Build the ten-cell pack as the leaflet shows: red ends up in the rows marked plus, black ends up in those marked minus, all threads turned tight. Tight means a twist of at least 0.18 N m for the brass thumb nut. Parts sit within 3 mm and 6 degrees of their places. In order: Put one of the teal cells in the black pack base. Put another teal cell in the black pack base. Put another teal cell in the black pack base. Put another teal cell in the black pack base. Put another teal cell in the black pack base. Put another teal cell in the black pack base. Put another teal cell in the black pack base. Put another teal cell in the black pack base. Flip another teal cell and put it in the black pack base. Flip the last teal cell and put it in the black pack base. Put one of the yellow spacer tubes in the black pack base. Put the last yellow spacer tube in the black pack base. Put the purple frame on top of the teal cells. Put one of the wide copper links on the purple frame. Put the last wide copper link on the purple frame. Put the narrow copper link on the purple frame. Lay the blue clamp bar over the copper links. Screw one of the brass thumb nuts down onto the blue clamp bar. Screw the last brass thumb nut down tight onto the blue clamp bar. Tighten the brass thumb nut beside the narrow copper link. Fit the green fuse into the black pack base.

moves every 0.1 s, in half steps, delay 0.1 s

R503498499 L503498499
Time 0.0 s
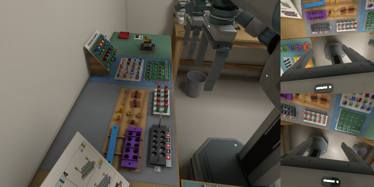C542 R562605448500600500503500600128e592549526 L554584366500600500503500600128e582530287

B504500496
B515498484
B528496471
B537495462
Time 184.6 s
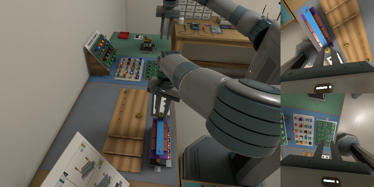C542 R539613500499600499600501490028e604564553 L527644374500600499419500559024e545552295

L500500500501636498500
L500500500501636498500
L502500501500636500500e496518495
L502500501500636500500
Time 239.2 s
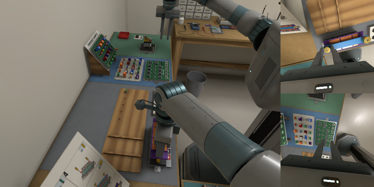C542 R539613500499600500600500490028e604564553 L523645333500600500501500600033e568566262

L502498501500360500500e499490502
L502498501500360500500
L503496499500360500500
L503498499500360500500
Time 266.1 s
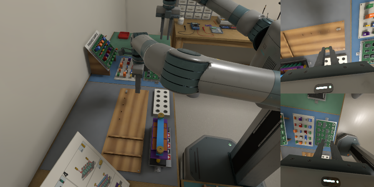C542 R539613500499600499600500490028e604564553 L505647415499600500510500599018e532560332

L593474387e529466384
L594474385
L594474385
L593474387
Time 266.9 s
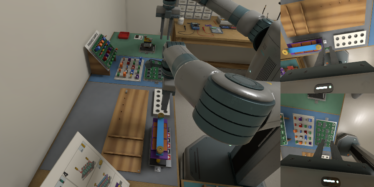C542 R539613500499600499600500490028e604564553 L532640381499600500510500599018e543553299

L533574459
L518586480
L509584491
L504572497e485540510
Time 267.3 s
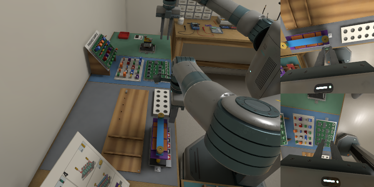C542 R539613500499600499600500490028e604564553 L539652373500600500510500599018e544561292

L503552499e489528508
hold
L503510499
hold
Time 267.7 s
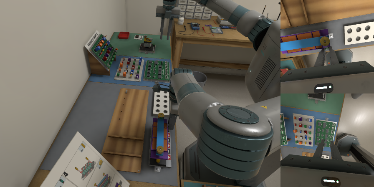C542 R539613500499600499600500490028e604564553 L539660372500600500510500599018e543564293

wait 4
L502498501
hold
hold
hold
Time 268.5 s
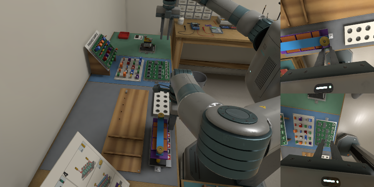C542 R539613500499600499600500490028e604564553 L539660373500600500510500599018e543564293

L500504500500498500500
L500508500
L500512500
L501514498
L501514498
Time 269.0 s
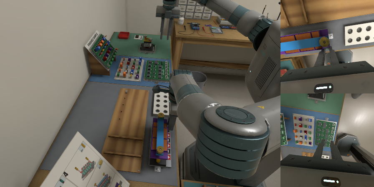C542 R539613500499600499600500490028e604564553 L539661373500600499510501600018e543565293

L501514498
hold
hold
hold
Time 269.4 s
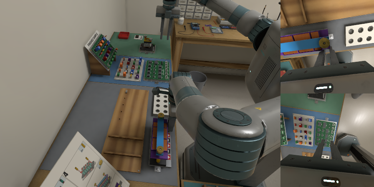C542 R539613500499600499600501490028e604564553 L539663373500600500509500600018e542567293

L502504501
hold
hold
L504504502
L502508501
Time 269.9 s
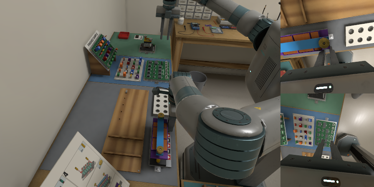C542 R539613500499600499600501490028e604564553 L539664373500600499509501600018e542567294

L503512499
L503516499
L503522499
L503524499
hold
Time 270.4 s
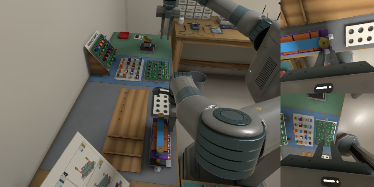C542 R539613500499600499600501490028e604564553 L539664373499600499509501600018e542567294

L503520499
L503516499
L503508499
L503502499
L503498499
hold
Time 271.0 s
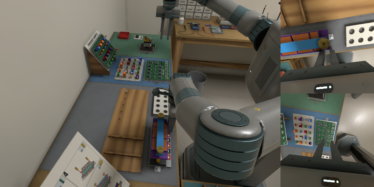C542 R539613500499600499600500490028e603564553 L539665373500600499509501600018e542568294

L503496499
hold
hold
L503496499502500501512
hold
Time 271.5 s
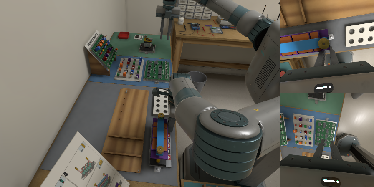C542 R539613500499600499600500490028e604564553 L539665373500600499510501600018e542568294

hold
hold
hold
hold
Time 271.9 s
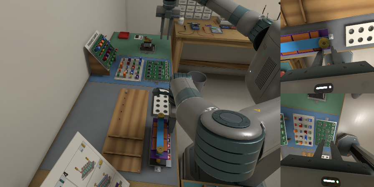C542 R539613500499600499600500490028e604564553 L539665373500600500510500600030e542568293

L503484499
L503466499
L503440499e510460494
L504422500
L510400499
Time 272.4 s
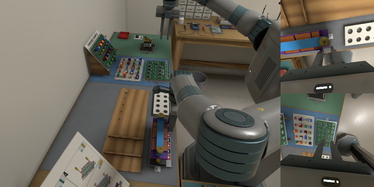C542 R539613500499600499600500490028e604564553 L539660373500600500509500600030e543565292

L520386497
L527382496e527432487
L532388495e528434490
L530410496
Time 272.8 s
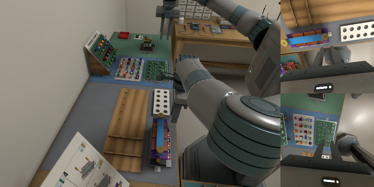C542 R539613500500600499600500490028e604564553 L541643373499600500509500600030e547555290

L524432497
L514460499
hold
hold
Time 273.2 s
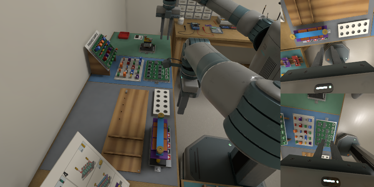C542 R539613500499600499600500490028e604564553 L545630372499600500510500600030e550547289

hold
hold
hold
hold
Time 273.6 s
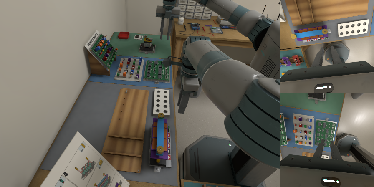C542 R539613500499600499600500490028e604564553 L545630372500600500509500600030e550547289

hold
hold
hold
hold
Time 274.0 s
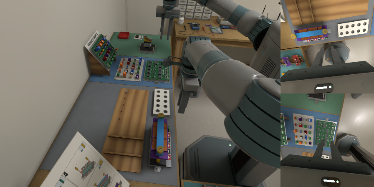C542 R539613500499600499600500490028e604564553 L545630372500600500509500600030e550547289

done
